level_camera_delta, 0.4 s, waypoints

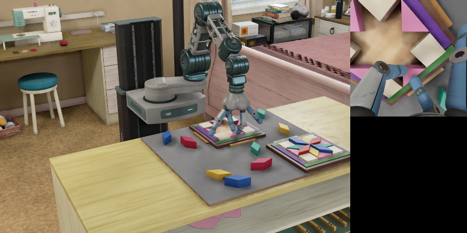R 218 773 1719, 0 100 0, 44 0 -90, 14, tips 0 -16 158, 116 0 145, 0 16 158, -111 0 148. Base. Camera 825, -1 38 92, 100 3 0

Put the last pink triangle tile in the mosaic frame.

R500501499500500500499t500499499i506500495m500501499r491500494 B500500500
